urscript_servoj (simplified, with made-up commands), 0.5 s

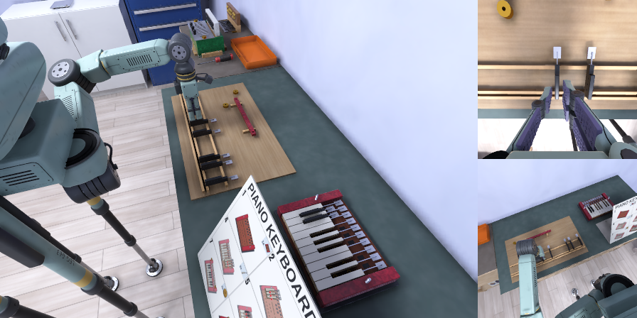R joints -103 105 74 114 69 98 -14, 531 288 79, 0 0 -100, 0 -100 0, 19. Torso joints 589. Base. Camera 497 -503 641, 16 66 -73, 96 -28 -4
servoj([-1.8049, 1.8310, 1.2841, 1.9914, 1.2127, 1.7140, -0.2519])
rq_move(215)
set_torso([0.589])
set_base([0.000, 0.000, 0.0000])

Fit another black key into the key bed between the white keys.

servoj([-1.8063, 1.8111, 1.3161, 2.0138, 1.2420, 1.6887, -0.2670])
